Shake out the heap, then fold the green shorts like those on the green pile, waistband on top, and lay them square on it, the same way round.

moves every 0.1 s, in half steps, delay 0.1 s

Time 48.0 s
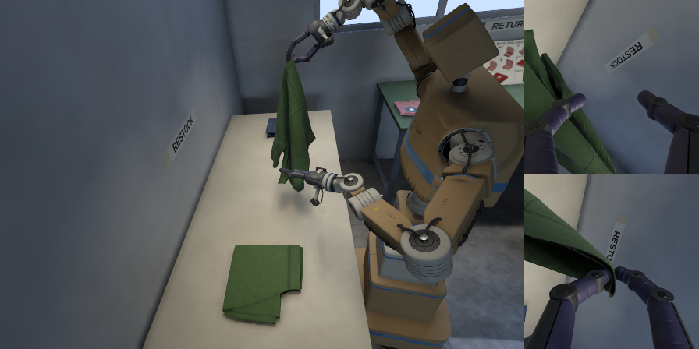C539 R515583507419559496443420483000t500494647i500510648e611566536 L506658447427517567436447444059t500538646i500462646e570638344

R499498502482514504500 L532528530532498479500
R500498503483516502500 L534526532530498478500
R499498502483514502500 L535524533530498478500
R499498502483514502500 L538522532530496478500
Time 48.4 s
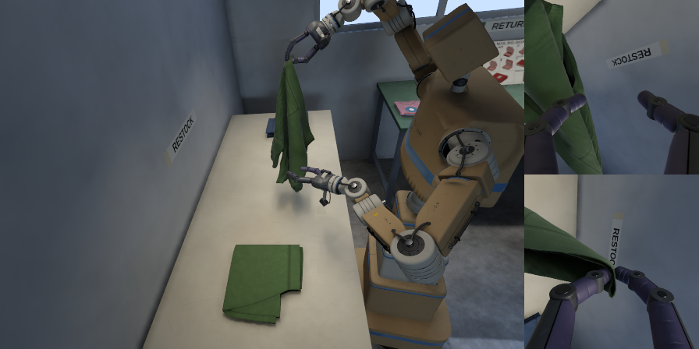C539 R514583507418557498443418500000t500494647i500509648e611566535 L512664453429513569430473434059t500538646i500462646e569646348

R500498503483514502500 L537518531528496481500
R500498503486512502500 L532514527524498486500
R502498501490508503500 L525510520519498489500
R503498500494504501500 L517504514511500493500
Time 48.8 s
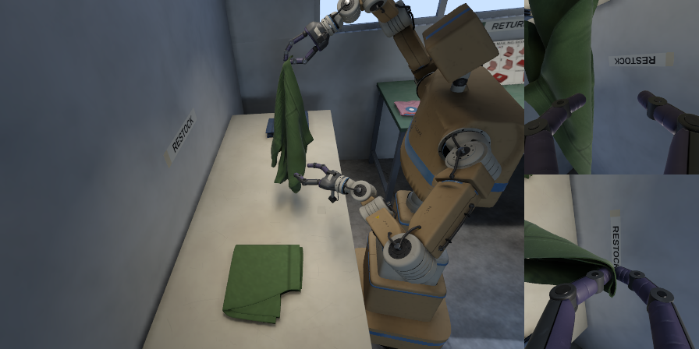C539 R513583507417556499444418515000t500494647i500509648e610567534 L519669459429509570430496429059t500538646i500462646e569657353

R503496502497502500500 L509500507504500498500
hold
hold
hold
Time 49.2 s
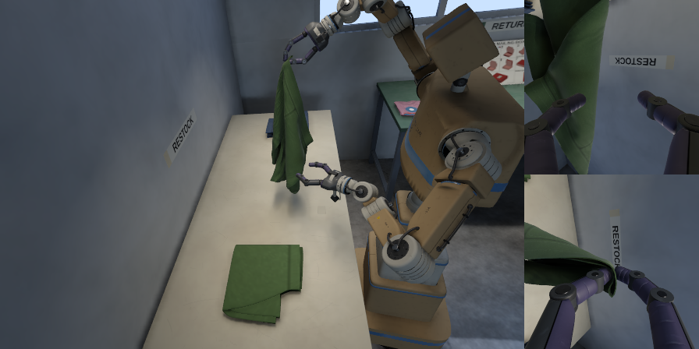C539 R512583507417556499445418517000t500494647i500509648e610568534 L520669460429508570430500429059t500538646i500462646e570660355

hold
hold
hold
hold
